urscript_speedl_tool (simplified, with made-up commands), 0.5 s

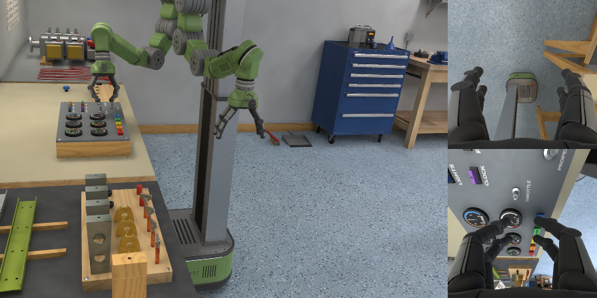R -433 509 1697, 10 95 -28, 94 1 35, 38, tips 18 -27 147, 18 27 146, -18 27 147, -18 -27 147. L 94 479 1341, 0 100 0, -96 0 -27, 126, tips 18 74 147, 18 -74 147, -18 -74 147, -18 74 147. Base. Camera 647, 3 37 93, 100 -9 0

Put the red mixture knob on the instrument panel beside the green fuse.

right: speedl(in_tool([0.223, -0.064, -0.067, -0.04, 0.09, -0.08]), a=5)
right: rq_move(177)
right: set_thumb([0.000, 0.000, 0.000])
right: set_index([0.000, 0.000, 0.000])
right: set_middle([0.000, 0.000, 0.000])
right: set_ring([0.000, 0.000, 0.000])
left: speedl(in_tool([0.000, 0.000, 0.000, 0.00, 0.00, 0.00]), a=5)
left: rq_move(0)
left: set_thumb([0.000, 0.000, 0.000])
left: set_index([0.000, 0.000, 0.000])
left: set_middle([0.000, 0.000, 0.000])
left: set_ring([0.000, 0.000, 0.000])
set_base([0.000, 0.000, 0.000])
